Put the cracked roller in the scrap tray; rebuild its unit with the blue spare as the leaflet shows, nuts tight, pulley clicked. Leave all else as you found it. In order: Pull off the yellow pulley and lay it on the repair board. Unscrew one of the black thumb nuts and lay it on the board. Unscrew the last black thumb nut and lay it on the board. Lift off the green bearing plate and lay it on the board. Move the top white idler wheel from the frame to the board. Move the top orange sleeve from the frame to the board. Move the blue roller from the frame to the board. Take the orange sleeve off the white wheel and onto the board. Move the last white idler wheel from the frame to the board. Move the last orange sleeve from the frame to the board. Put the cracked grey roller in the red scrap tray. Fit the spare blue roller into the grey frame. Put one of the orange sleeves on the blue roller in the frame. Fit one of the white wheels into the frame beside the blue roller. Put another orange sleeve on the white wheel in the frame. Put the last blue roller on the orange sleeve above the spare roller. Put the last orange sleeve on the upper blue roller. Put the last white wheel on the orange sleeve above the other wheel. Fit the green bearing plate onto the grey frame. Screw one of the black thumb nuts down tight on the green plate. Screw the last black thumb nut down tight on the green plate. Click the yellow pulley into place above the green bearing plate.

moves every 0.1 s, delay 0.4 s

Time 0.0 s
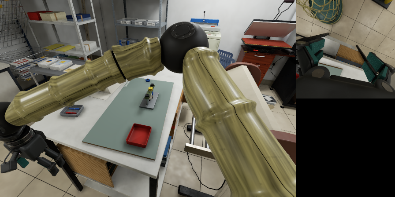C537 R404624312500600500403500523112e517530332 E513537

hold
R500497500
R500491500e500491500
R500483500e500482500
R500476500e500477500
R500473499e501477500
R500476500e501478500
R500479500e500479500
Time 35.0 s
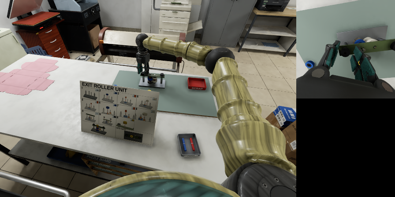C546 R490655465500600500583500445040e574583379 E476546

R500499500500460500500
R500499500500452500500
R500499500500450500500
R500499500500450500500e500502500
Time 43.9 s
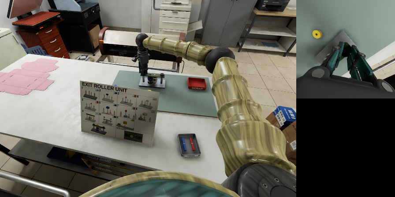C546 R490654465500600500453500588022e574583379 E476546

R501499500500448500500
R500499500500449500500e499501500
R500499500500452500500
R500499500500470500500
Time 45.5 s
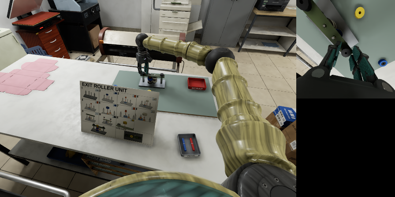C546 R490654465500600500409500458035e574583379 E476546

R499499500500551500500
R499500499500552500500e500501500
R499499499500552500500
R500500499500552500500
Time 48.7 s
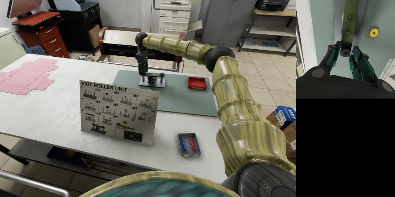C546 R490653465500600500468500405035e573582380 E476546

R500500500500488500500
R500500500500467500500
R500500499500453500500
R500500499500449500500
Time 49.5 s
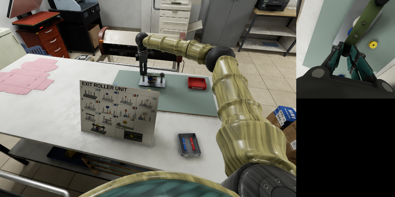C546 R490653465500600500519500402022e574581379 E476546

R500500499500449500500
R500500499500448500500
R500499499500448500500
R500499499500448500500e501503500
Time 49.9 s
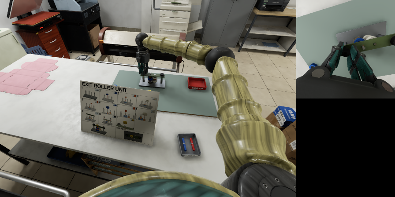C546 R490655465500600500583500444022e574583379 E476546

R500499499500448500500
R501499499500448500500
R501499499500449500500
R501499499500449500500
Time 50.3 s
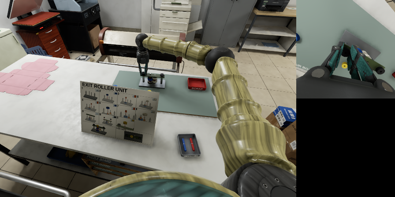C546 R490654465500600500598500519022e574582379 E476546

R501499499500448500500e499503501
R501499499500448499500
R501499499500449499500
R501499499500449500500
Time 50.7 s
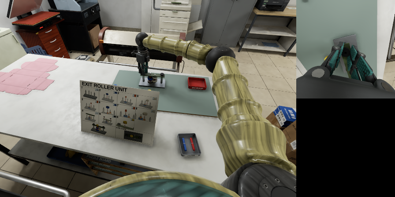C546 R490653465500600500556500583022e574582379 E476546

R501499499500448500500
R501499500500448500500e500502500
R501499500500448499500
R501499500500449499500
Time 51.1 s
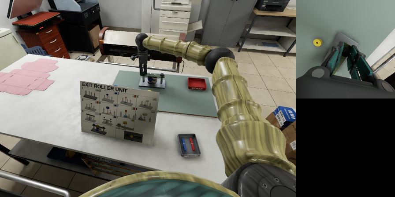C546 R490654465500600500481500598022e574583379 E476546

R501499500500449500500
R501499500500448500500e500502500
R501499500500448500500
R500499500501448500500
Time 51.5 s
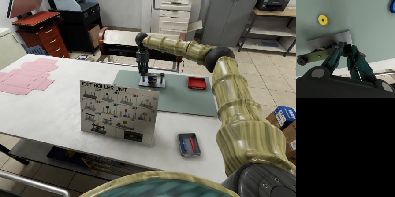C546 R490653465500600500417500555022e574582379 E476546

R500499500501460500500
R500499500500481500500
hold
hold
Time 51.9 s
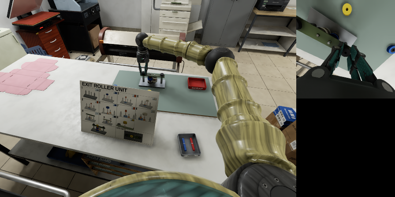C546 R490654465500600499402500480022e574583379 E476546

R500499500500500500513
hold
hold
hold
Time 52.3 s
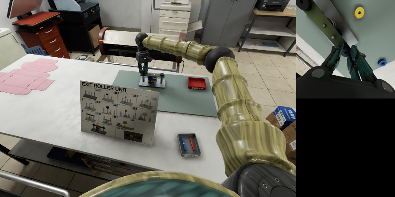C546 R490654465500600500411500455022e574583379 E476546

R499499499500504500500
R499499499500522500500
R500500499500541500500e502503499
R500500499500550500500
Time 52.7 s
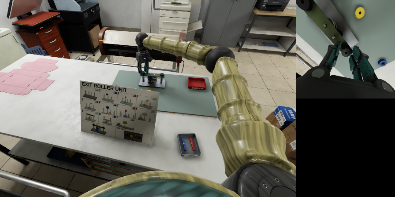C546 R490654465500600500411500455035e573583379 E476546

R500500500500552500500
R499499500500552499500
R499499499500552499500
R499499499500551500500e502502499
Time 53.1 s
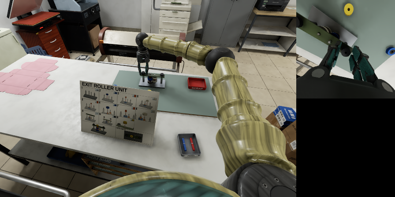C546 R490654465500600500400500496035e574583379 E476546

R500500499500551500500
R500500499500552500500
R499499500500552500500
R499500499500551500500e501502499
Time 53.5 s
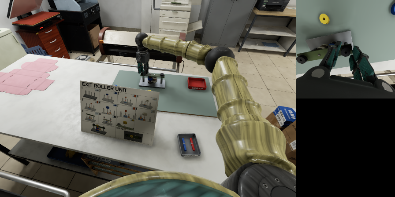C546 R490653465500600500427500568035e573582380 E476546

R499500499500551500500
R500500499500552500500
R500500500500552500500
R500499500501551500500
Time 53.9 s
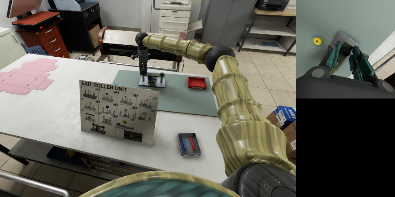C546 R490653465500600500496500600035e573581379 E476546

R500499499500551499500e501502499
R500499499500551500500
R499500500500552500500
R499499500500552500500
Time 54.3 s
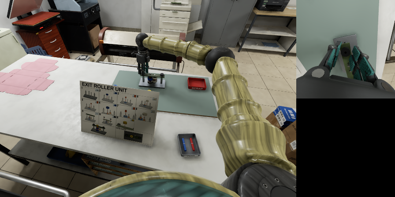C546 R490654465500600500568500573035e574583379 E476546

R499499499500551500500
R500499499500551500500e501503500
R500500499500552500500
R500501500500552500500
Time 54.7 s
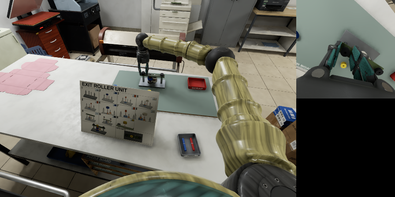C546 R490654465500600500600500504035e574583379 E476546

R499499500500551500500
R499500499500551499500
R499499499500552499500
R499499499500552500500e500503500
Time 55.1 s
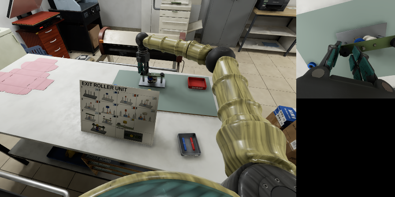C546 R490653465500600500573500432035e574582379 E476546

R500500499500548500500
R501500499500530500500
R500499500
hold
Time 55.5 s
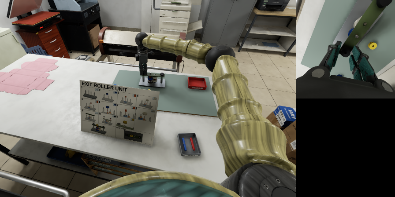C546 R490653465500600500504500400035e573581380 E476546

hold
R499500499500500500465
hold
hold
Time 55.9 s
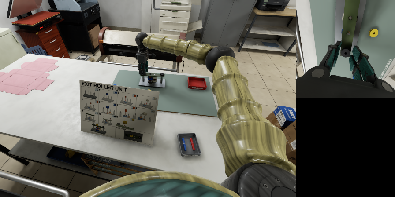C546 R490653465500600500468500405035e574582379 E476546

hold
R500499500500496500500
R500499500500478500500
R500499500500459500500
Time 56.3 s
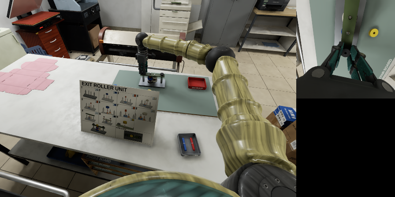C546 R490653465500600500468500405022e573582379 E476546

R500499499500450500500
R500499499500449500500
R500499499500449500500e499503501
R500499499500448500500
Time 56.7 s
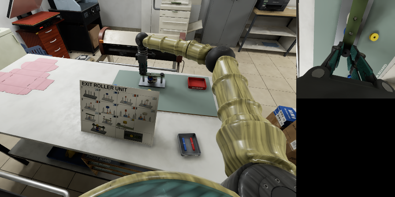C546 R490653465500600500491500400022e574582380 E476546

R500499499500448500500
R500499499500448500500
R500499499500449500500
R500499499500449500500e499503501
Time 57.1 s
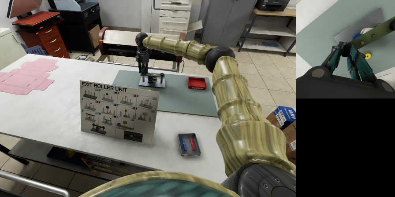C546 R490654465500600500563500422022e574582379 E476546

R500499499500448500500
R500499499500448500500
R500499499500449500500
R501499499500449500500
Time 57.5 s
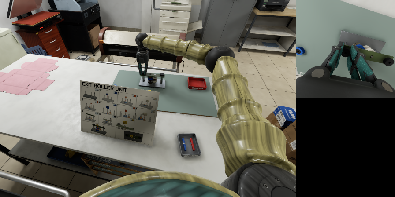C546 R490654465500600500599500490022e574582379 E476546

R501499499500448500500e502503499
R501499499500448500500
R501499499500448499500
R501499499500449499500
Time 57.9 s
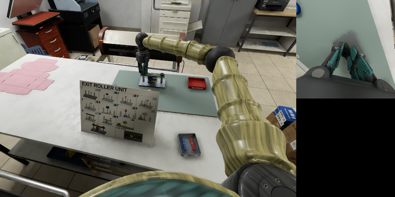C546 R490653465500600500578500563022e574582379 E476546

R501499499500449500500
R501499499500448500500e501503500
R501499500500448499500
R501499500500449500500
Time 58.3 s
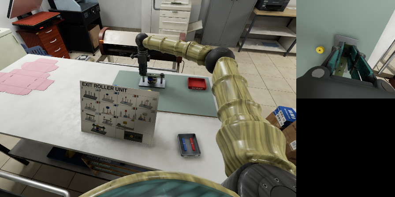C546 R490654465500600500510500600022e574583379 E476546

R501499500500449500500
R501499500500448499500
R501499500501448500500
R500499500501449500500e502502499
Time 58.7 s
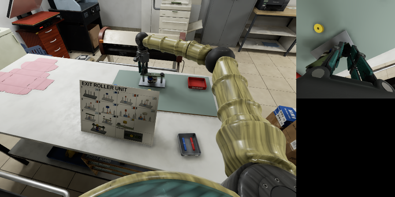C546 R490653465500600500437500577022e574582379 E476546

R501499500500449500500
R500499500500452500500
R500499500501470500500
R500499500501489500500
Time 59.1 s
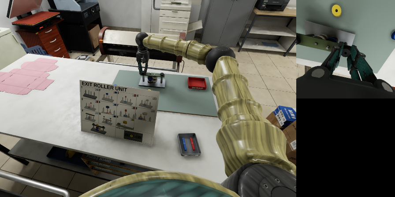C546 R490653465500600500401500510022e574582379 E476546

hold
hold
R500499500500501500513
hold
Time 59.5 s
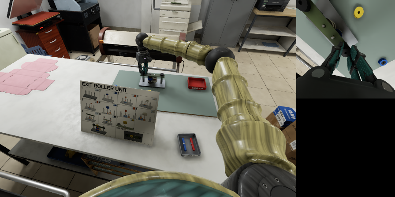C546 R490654465500600500410500456022e574583379 E476546

hold
hold
R499499499500503499500
R499499499500521499500
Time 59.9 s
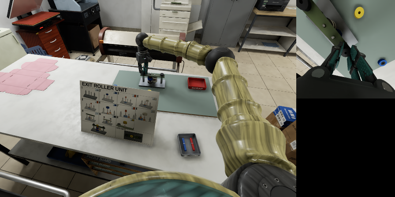C546 R490654465500600499410499456027e574583379 E476546

R499499499500541500500e502502499
R500500499501550500500
R500500500500552500500
R500499500500552500500
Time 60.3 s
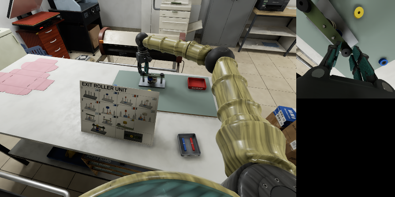C546 R490654465500600499408500461035e573583379 E476546

R499500499500551500500e500502500
R499499499500551500500
R500500499500552500500
R500499500500552500500
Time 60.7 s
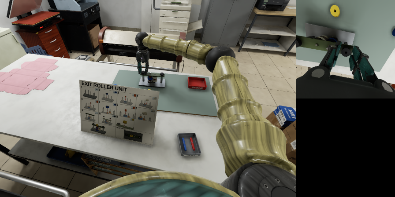C546 R490652465500600500406500535035e573582379 E476546

R500499499500551500500
R499499499500551500500e500502500
R499500499500552500500
R500500500500552500500
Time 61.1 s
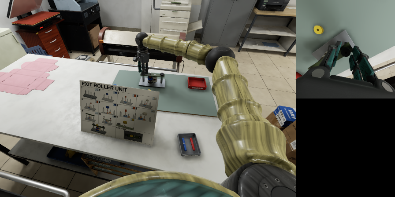C546 R490653465500600500458500591035e574582379 E476546

R500499500500551500500
R499499499500551500500e499501501
R499500499500552500500
R500500499500552500500
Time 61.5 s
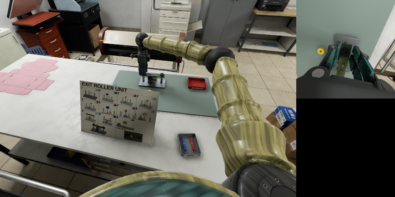C546 R490654465500600500535500594035e574583379 E476546

R500499500500551500500
R500500499500551499500e499502500
R499499499500552499500
R499500499500552500500
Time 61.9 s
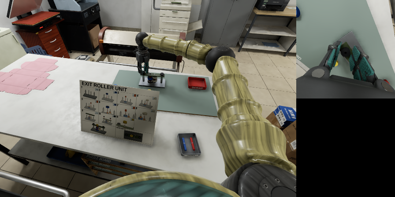C546 R490653465500600500591500542035e574582379 E476546

R499499500500551500500
R500499500500551500500
R500499499500552500500e501503500
R500500499500552500500
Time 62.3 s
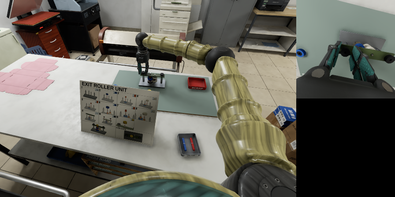C546 R490653465500600500594500465035e573582379 E476546

R500500499500551500500
R499499500500551499500
R499499499500548499500
R499499499500530500500
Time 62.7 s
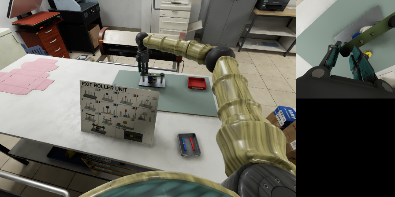C546 R490653465500600500542500409035e574582379 E476546

hold
hold
R500500500500500500500
hold
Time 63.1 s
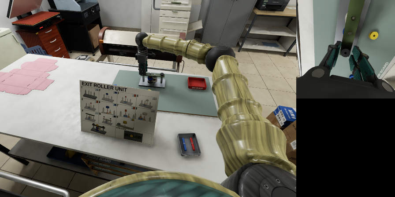C546 R490653465500600500471500404035e573581380 E476546

R499499499500500500465
hold
hold
hold
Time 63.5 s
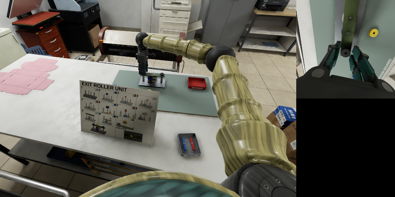C546 R490653465500600500468499405035e574581379 E476546

R500500500501496500500
R500499500501478500500
R500499500500460500500e501503499
R500499499500451499500
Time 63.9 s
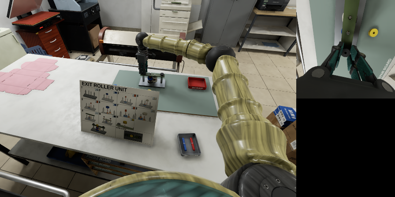C546 R490653465500600499468499405022e574581379 E476546

R500499499500449500500
R500499499500449500500
R500499499500449500500e500501500
R500499499500449500500
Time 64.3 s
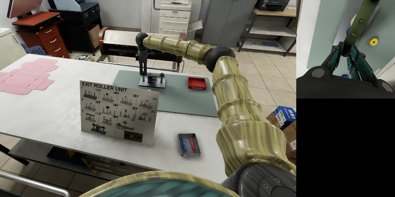C546 R490654465500600500509500400022e574582379 E476546

R500499499500449500500
R500499499500449500500e500502500
R500499499500449500500
R500499499500449500500
